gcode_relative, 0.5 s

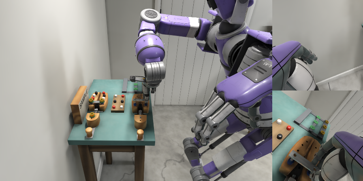R 396 -26 76, 3 1 -100, -1 -100 -1, 11, tips 16 33 124, 23 60 125, 7 58 125, -10 42 56. L 269 441 332, 0 0 -100, -98 -18 0, 96, tips 15 12 123, 21 -106 124, 4 -106 125, -13 -107 122. Base. Camera 438 709 573, 1 -85 -52, -100 -1 0

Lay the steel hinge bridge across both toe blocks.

T1 G91 G1 X0.2 Y-0.2 Z-6.0 A-0.8 B0.1 C3.4 S0.0
